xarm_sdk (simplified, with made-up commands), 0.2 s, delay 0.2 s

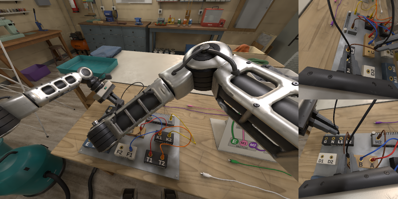R 375 121 897, 67 4 -74, 5 -100 -1, 10. L 490 161 895, -15 -65 -74, -98 21 1, 11. Base. Head 0 45. Camera 122 0 1292, 71 0 -71, 0 -100 0
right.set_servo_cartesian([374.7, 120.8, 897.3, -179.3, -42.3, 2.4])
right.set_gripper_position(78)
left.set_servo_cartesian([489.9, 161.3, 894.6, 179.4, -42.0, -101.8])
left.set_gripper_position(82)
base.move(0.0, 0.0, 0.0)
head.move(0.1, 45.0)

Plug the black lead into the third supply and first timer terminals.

right.set_servo_cartesian([375.0, 119.5, 878.6, -179.3, -42.3, 2.3])
right.set_gripper_position(0)
left.set_servo_cartesian([489.6, 161.2, 876.9, 179.6, -41.9, -101.9])
left.set_gripper_position(0)
